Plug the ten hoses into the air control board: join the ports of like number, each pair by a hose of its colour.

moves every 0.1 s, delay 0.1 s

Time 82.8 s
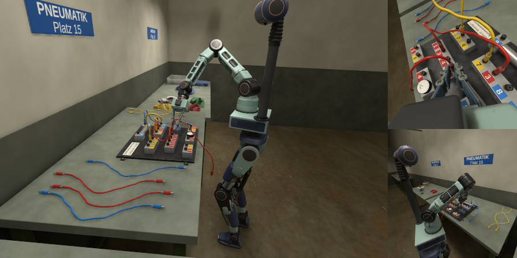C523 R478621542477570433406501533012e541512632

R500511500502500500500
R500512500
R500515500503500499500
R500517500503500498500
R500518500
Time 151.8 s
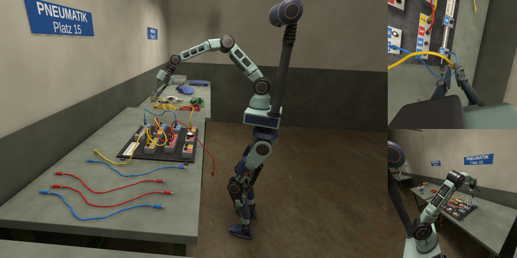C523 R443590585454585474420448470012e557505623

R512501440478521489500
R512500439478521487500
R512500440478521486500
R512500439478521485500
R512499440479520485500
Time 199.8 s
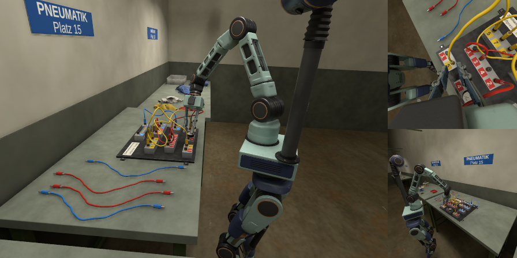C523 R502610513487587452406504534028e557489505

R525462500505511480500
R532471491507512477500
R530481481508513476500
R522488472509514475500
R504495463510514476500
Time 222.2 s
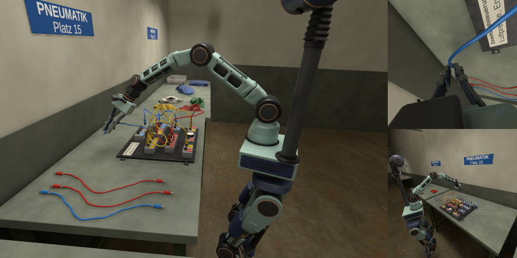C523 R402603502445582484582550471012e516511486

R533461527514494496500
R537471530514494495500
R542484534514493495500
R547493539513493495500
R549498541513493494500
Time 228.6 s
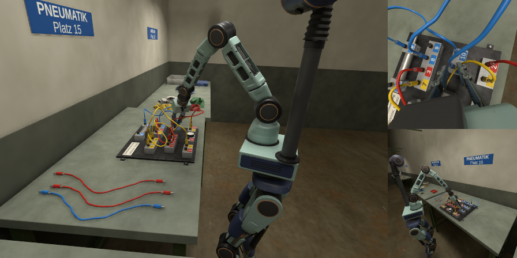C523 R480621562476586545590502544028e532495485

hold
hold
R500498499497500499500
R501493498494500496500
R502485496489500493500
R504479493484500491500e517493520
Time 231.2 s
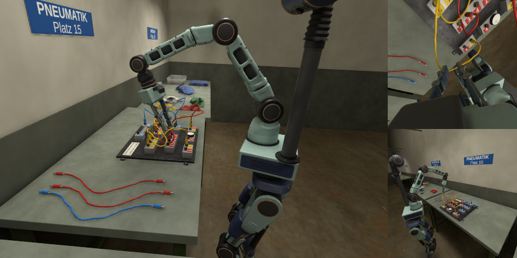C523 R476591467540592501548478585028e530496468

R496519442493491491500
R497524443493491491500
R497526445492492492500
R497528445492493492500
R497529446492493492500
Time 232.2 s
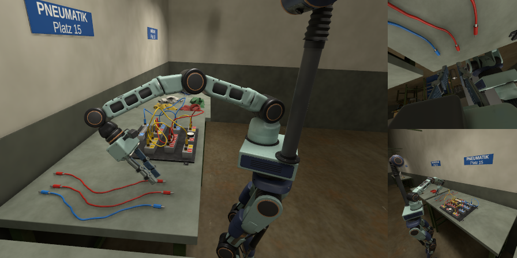C523 R471618410566574494516495599028e503537447

R498525479495498496500
R499521490497499498500
R499513497
R499507499
hold
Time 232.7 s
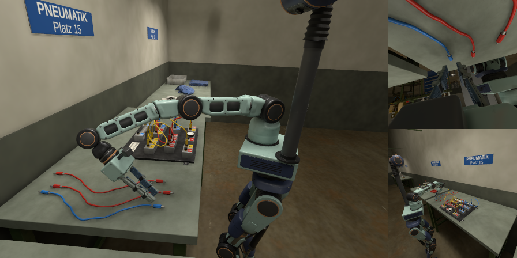C523 R471629402570571492512500599028e501560441

hold
hold
R500500500
hold
R503503500
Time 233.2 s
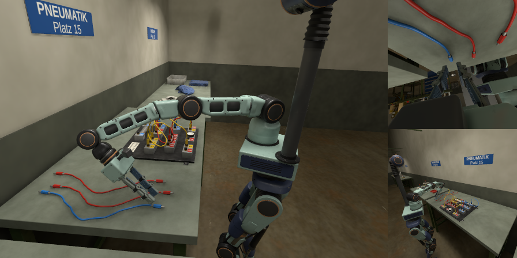C523 R471629402570571492512500599028e501560441

R506506499
R509510499500501500500
R509513499
R506513500
R502512500
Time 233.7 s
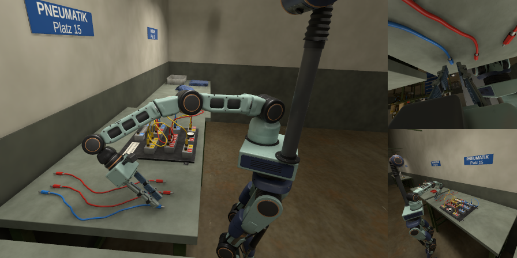C523 R475635402570571491513500599028e501556442

R499509500
R499506500
R500503500
hold
hold
R500500500500500500472
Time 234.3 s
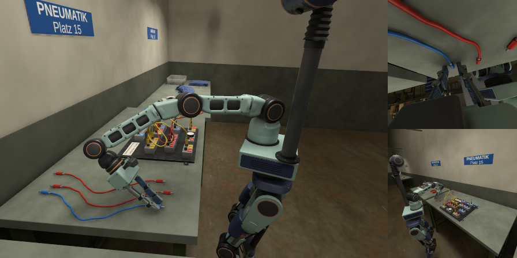C523 R474638402570571491513500599028e501558441

hold
hold
hold
hold
hold
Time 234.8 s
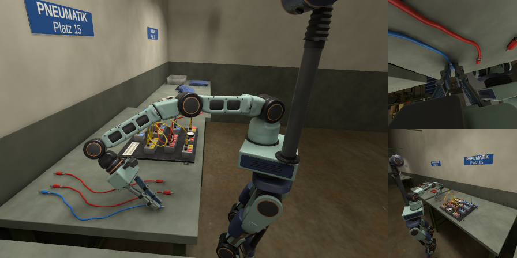C523 R474638402570571491513500599013e501558441

hold
hold
hold
hold
R500493500
R500485501501501501500
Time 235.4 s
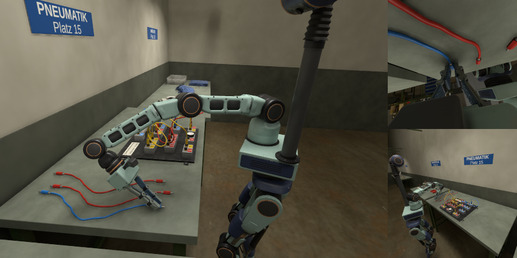C523 R474637402570571491513500599012e501557442

R498475506504502503500
R495468514507503504500
R490464525511504506500
R486464535514505508500
R482466543515506509500
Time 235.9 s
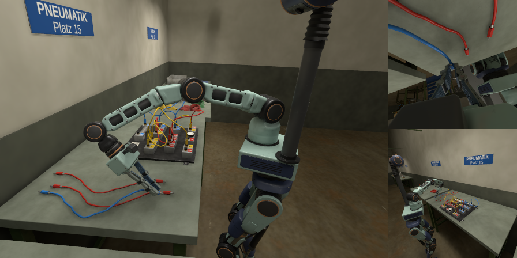C523 R472624408565576495518490598012e503542444

R481470548515507509500
R480471551515508510500
R480472551515507510500
R480471551515507511500
R480471551515508511500
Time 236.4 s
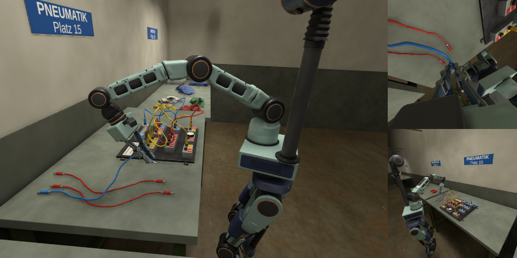C523 R462605437550586512537467587012e510522451

R480472552514508512500
R479475552514508512500
R479479553513508512500
R479485553513508513500
R479491555513508513500
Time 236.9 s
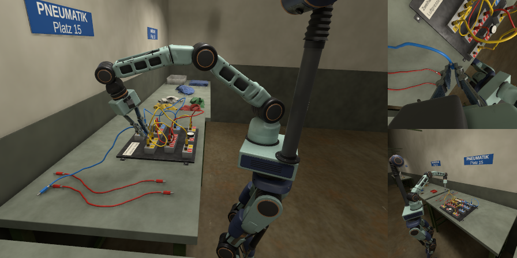C523 R452593463535590527556457571012e513515455

R478496557512508514500
R477500557511508514500
R477500558512508515500
R478501556511507515500
R477501557510507516500
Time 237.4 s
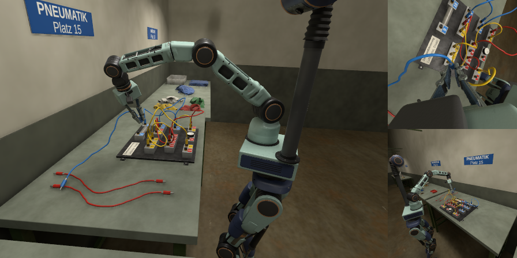C523 R441590495519588543577460550012e514512460

R477500557510507516500
R478500555510507516500
R480505549509507517500
R484512541508507517500
R489526528508506516500
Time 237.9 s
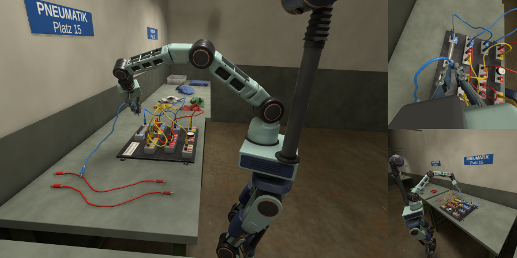C523 R430591525501582558592477531012e513514465

R494537515507505515500
R497543505506505513500
R500541499504503510500
R501533498502502506500
R501522498501501503500
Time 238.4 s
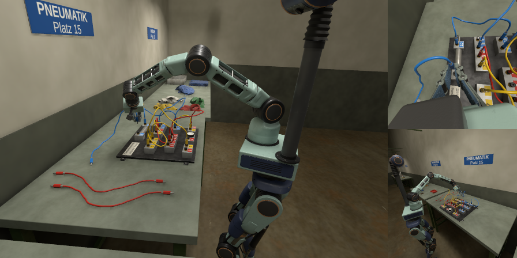C523 R427609534488572568598497520012e509520458

R500513499
R500507500
R500503500
hold
hold
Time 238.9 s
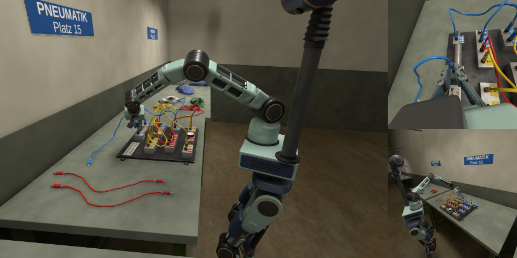C523 R427616534487571569598500519012e507524456

hold
hold
hold
hold
hold
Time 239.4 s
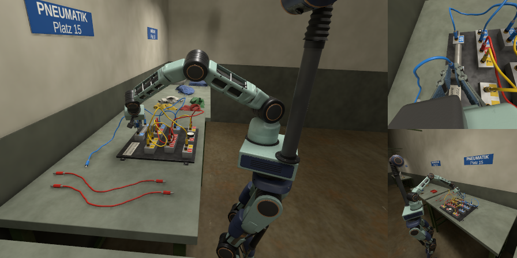C523 R427616534487571569598500519012e507524456

hold
hold
hold
R500502499501500502500
R500504498501500503500
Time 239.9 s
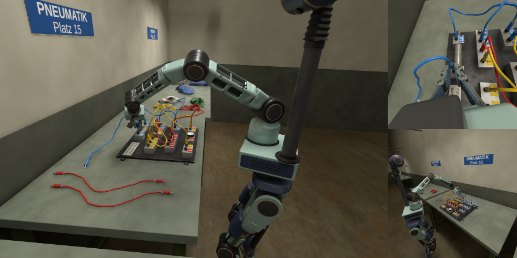C523 R427616534487571569598500519012e507524456

R501506498
R500507499
R500508500
R500507500
R500506500
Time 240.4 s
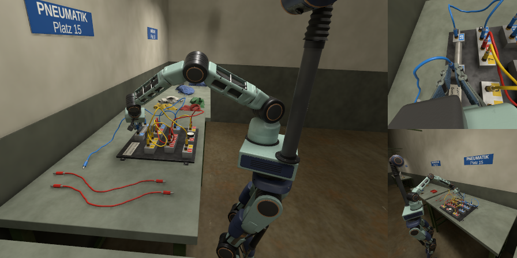C523 R427620533485570569598502519012e507526454

R500504500
R500504500499500500500
R500505500
hold
hold
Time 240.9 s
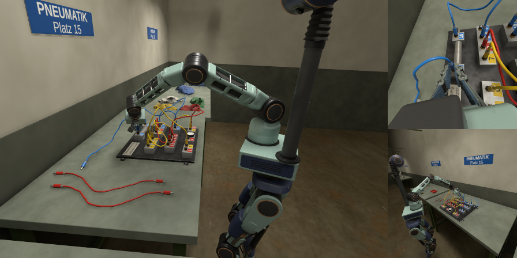C523 R427621534485570570598502519012e506527454

hold
R500508500
R500512500498500500500
R500515500
R500516500497500499500
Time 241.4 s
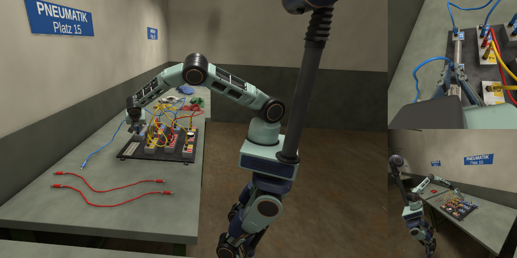C523 R427622534485570569598502519012e506527454

R499518500
R499520500
R500521500
R500521501
R499521501496499498500
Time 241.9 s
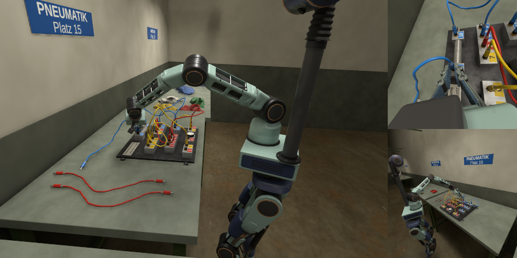C523 R428622534485570570598503519012e505528454

R499518500
R500510500498500499500
R500503500500500500500
R500499499
R500497499500500500500
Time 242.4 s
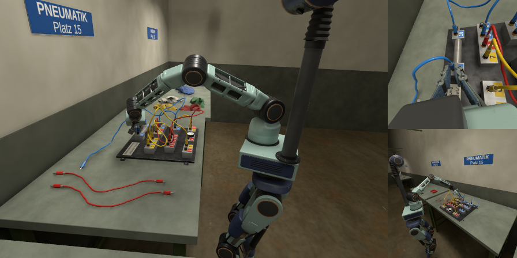C523 R427623534485570570598502519012e506528454

R500496500
hold
hold
R500496499
R500496499501500500516
hold
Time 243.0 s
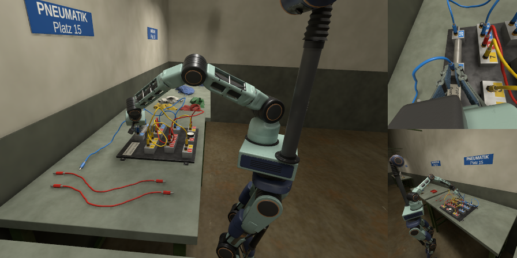C523 R427623534485571569598502519012e506528454

hold
hold
hold
hold
hold
hold
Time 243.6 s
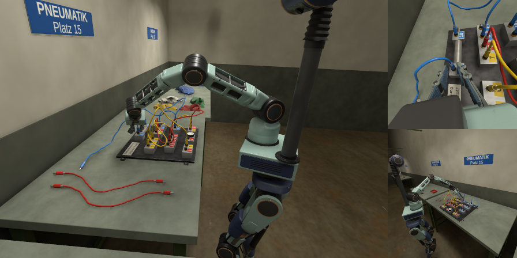C523 R427622533485570570598502519028e506528453

hold
R501495496
R502488492499500501500
R503475487496500502500
R504463485493501503500
R504452486490502504500
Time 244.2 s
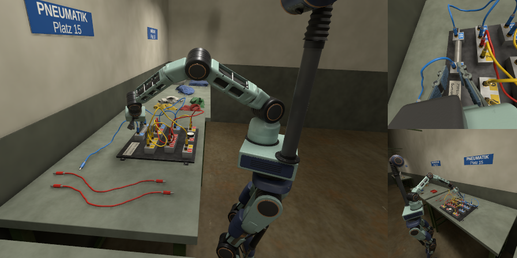C523 R429612528483573566598506519028e512518453

R503447487486503505500
R497452485483503506500
R491460478481503507500
R484475466480503507500
R478486455480504507500
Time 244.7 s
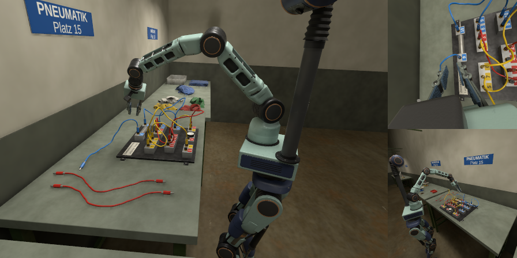C523 R425589517475587542597523509028e523502464

R474494447479504507500
R473499443479504506500
R473500442479504506500
R472500442479504506500
R472501441478504506500
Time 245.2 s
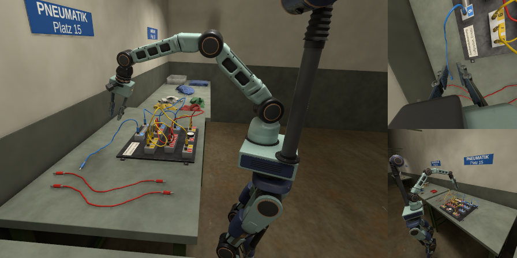C523 R410587486466594509593535490028e519505468

R472501441478504505500
R473501443478504504500
R472501441478504504500
R472502441478503504500
R473503443479503503500
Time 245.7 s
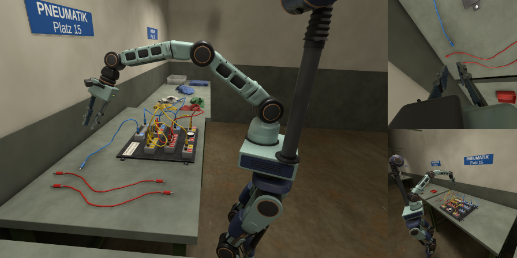C523 R396587458459588478589535471028e513513469

R475503449480503502500
R478502457483503502500
R484501469487502502500
R491502480492501502500
R496502492
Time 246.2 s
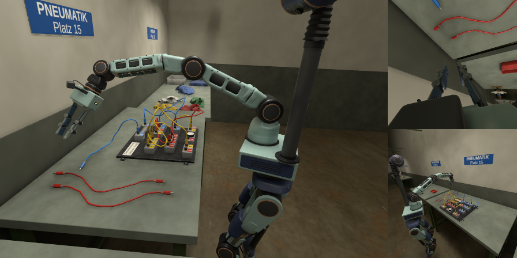C523 R384587435454577455586527458028e504527469

hold
R499500500499500500500
hold
hold
hold
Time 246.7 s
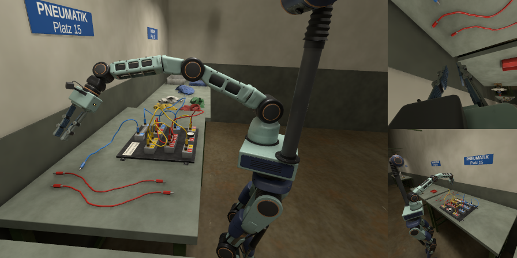C523 R384587434453575453586527457028e504529469

hold
B501498500
B502493500
B505486500
B507479500
R500500501 B509473500
B511469500
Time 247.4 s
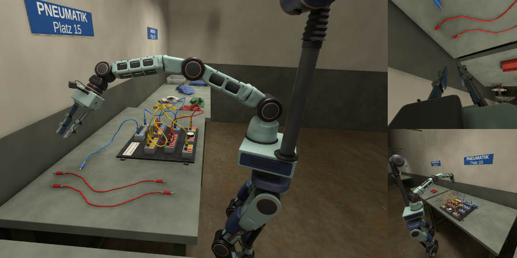C523 R384587440453575454586527457028e504529475

B511468500
B511469500
B510471500
B509474500
B507480500
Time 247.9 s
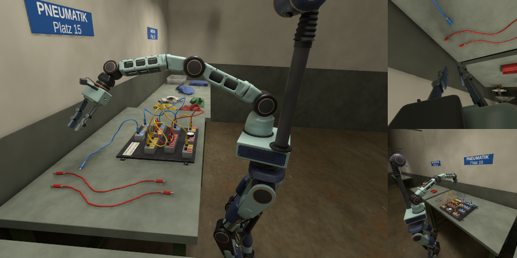C523 R385587457453575453586527457028e505529493

B505486500
hold
hold
hold
hold
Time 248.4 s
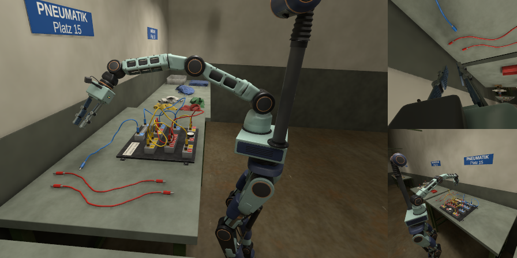C523 R386587464453575453586527457028e506529500

hold
hold
hold
R500506500
R500515501
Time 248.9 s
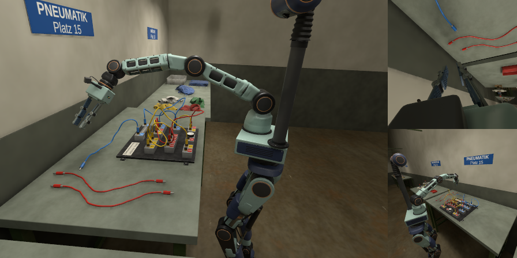C523 R386588464453575453586527457028e506529500

R500528501
R500539501
R500550502
R500553502
R501551502
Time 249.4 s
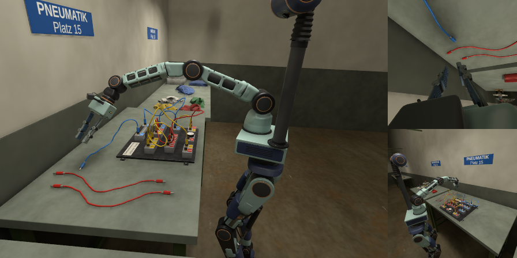C523 R386608465453575453586527457028e504533501

R501545501
R500532501
R500523501
R500514500
R500507500
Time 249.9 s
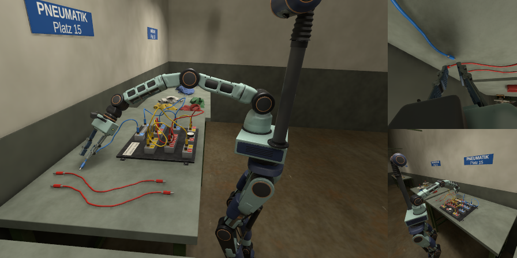C523 R386627465453575453586527457028e501543503

R500502500
hold
hold
hold
R498502498
R496506495500501499500
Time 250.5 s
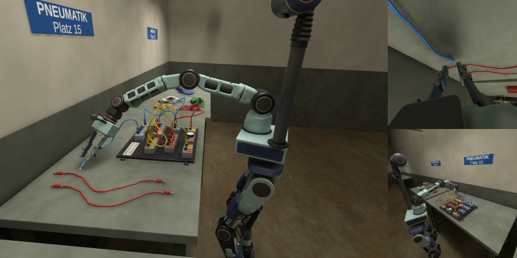C523 R386628465453575453586527457028e500544503

R494511492
R493513492500501500500
R494513497
R496512502
R497509503
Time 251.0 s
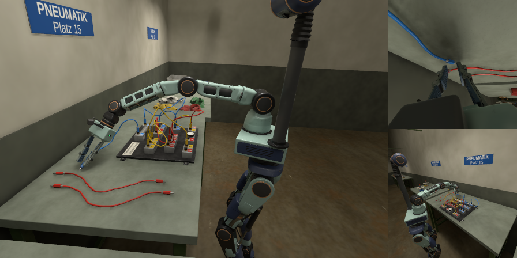C523 R383633462453576454586526456028e499553500

R498506502
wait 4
R500501500
R500502500
hold
hold
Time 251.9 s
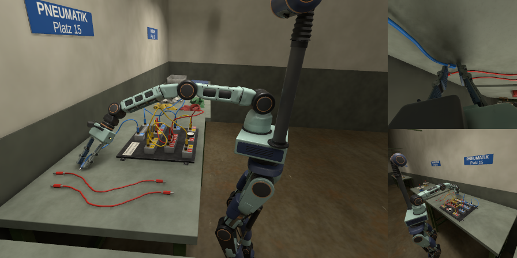C523 R382636463453575454586526455028e498556500

R500502500501500500472
hold
hold
R499500499
hold
hold
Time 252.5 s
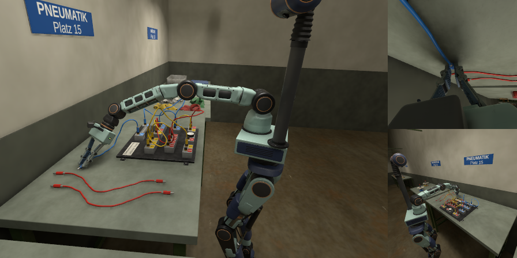C523 R382637463453576455586527456011e498556500

hold
hold
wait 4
R500499500
hold
hold
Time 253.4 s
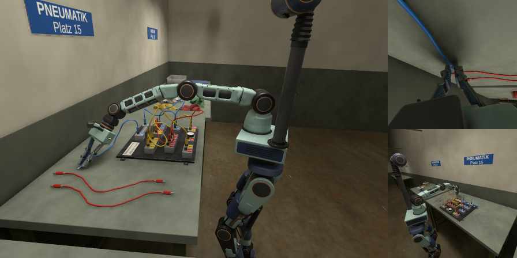C523 R382636463453576455586527456011e498556500

hold
R500493500500499500500
R501485501501497501500
R503475505503493503500
R505468509506489505500
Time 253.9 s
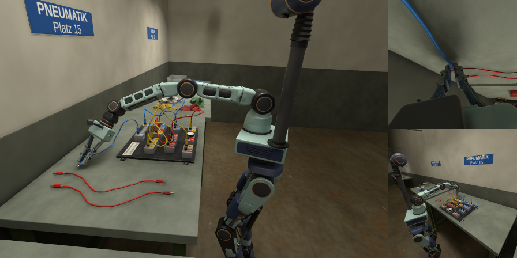C523 R382630464454576454587529461011e499552500

R509463518509483508500
R515464526510478510500
R519467533511476511500
R521469537511475512500
R522470537511475511500
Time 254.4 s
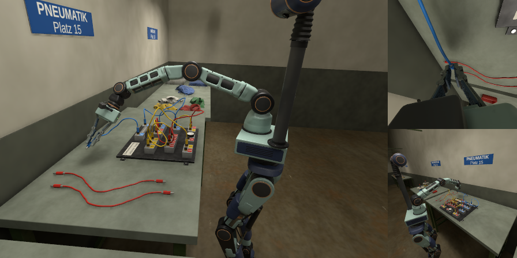C523 R390613476457576452587549499011e503536509

R521470538511474512500
R522471538510474512500
R522471539510474512500
R522473539510475513500
R522476540509474513500
